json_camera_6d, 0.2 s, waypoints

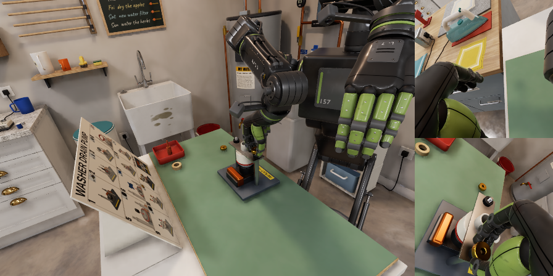R 135 32 603, 13 87 47, -31 -42 85, 18, tips 15 28 124, 24 60 125, 6 63 125, -10 43 56, -22 42 51. L 243 -14 355, 12 86 49, 64 -45 62, 96, tips 15 12 123, 21 -106 124, 4 -106 125, -13 -107 122, -28 -104 102. Base. Camera 496, -12 -86 -49
{"right": {"position": [0.135, 0.032, 0.603], "rotation": [-0.942, 0.255, -0.217, -0.309, -0.418, 0.854], "gripper": 0.018, "thumb": [0.015, 0.028, 0.124], "index": [0.024, 0.060, 0.125], "middle": [0.006, 0.063, 0.125], "ring": [-0.010, 0.043, 0.056], "little": [-0.022, 0.042, 0.051]}, "left": {"position": [0.243, -0.014, 0.355], "rotation": [-0.757, -0.237, 0.608, 0.641, -0.447, 0.624], "gripper": 0.096, "thumb": [0.015, 0.012, 0.123], "index": [0.021, -0.106, 0.124], "middle": [0.004, -0.106, 0.125], "ring": [-0.013, -0.107, 0.122], "little": [-0.028, -0.104, 0.102]}, "base": [0.000, 0.000, 0.000]}

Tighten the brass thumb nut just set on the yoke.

{"right": {"position": [0.138, 0.032, 0.604], "rotation": [-0.886, 0.317, -0.339, -0.445, -0.376, 0.813], "gripper": 0.017, "thumb": [0.015, 0.027, 0.124], "index": [0.024, 0.061, 0.125], "middle": [0.006, 0.064, 0.125], "ring": [-0.011, 0.042, 0.057], "little": [-0.021, 0.041, 0.052]}, "left": {"position": [0.243, -0.014, 0.355], "rotation": [-0.757, -0.236, 0.609, 0.641, -0.446, 0.624], "gripper": 0.096, "thumb": [0.015, 0.012, 0.123], "index": [0.021, -0.106, 0.124], "middle": [0.004, -0.106, 0.125], "ring": [-0.013, -0.107, 0.122], "little": [-0.028, -0.104, 0.102]}, "base": [0.000, 0.000, 0.000]}
